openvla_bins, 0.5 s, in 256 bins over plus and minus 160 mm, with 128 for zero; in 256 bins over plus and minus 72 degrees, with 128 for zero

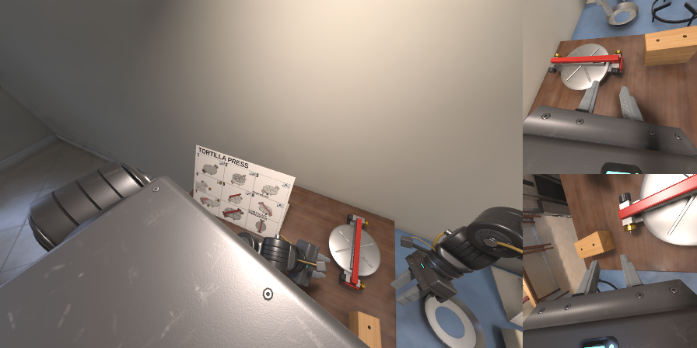R 392 336 495, -44 79 43, 35 -29 89, 38. L 194 292 548, 77 42 49, -37 91 -20, 38. Base. Camera 749, 0 -62 -78

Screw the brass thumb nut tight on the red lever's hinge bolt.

done
